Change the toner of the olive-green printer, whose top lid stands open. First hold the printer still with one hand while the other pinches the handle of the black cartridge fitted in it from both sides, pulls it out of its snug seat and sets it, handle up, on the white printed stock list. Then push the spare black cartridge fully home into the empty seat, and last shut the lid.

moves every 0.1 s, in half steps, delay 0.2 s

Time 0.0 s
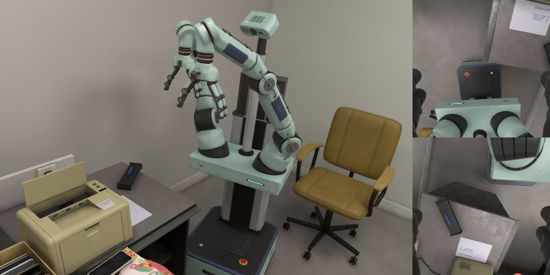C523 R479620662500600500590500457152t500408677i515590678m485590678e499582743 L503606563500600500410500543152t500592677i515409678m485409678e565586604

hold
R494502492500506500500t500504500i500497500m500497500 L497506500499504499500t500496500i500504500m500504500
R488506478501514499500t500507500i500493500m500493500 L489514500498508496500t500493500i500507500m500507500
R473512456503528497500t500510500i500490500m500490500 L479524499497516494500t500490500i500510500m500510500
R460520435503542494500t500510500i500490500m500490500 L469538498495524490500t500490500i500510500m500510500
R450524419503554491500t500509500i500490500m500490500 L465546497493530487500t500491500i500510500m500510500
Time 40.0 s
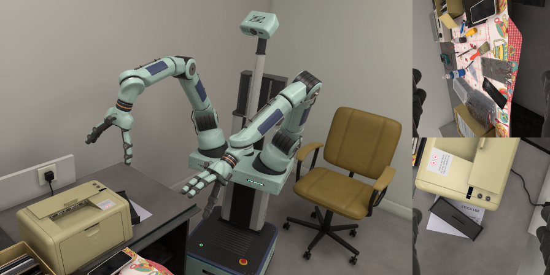C523 R417653552470595490412477542152t500408677i515591678m485591678e480586637 L507675504447559440539580545152t500592677i515409678m485409678e606583584

done
